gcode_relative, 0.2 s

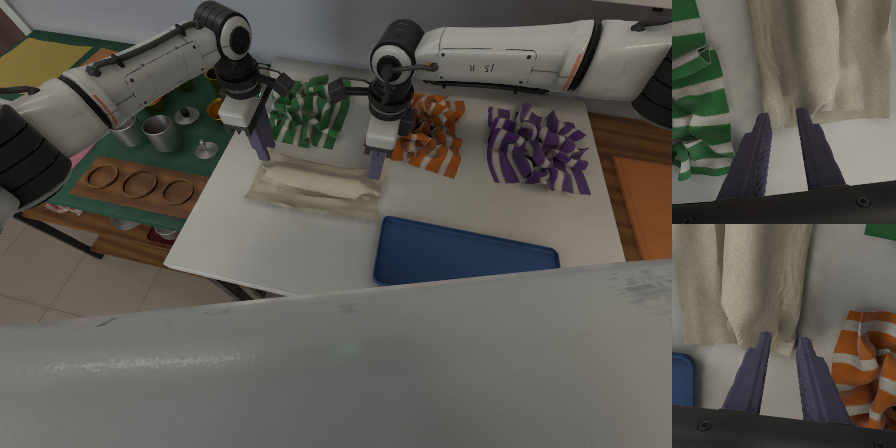R 523 -135 837, 6 -2 -100, 94 -33 7, 26. L 598 103 838, 7 -2 -100, -94 33 -7, 26. Base. Head -6 62. Camera 134 -7 1326, 47 -5 -88, -10 -99 0

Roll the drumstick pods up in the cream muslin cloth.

T1 G91 G1 X-16.5 Y6.4 Z9.0 A0.4 B0.5 C0.1 S26.3
T2 G91 G1 X-15.8 Y5.3 Z8.7 A0.3 B0.4 C0.0 S26.0
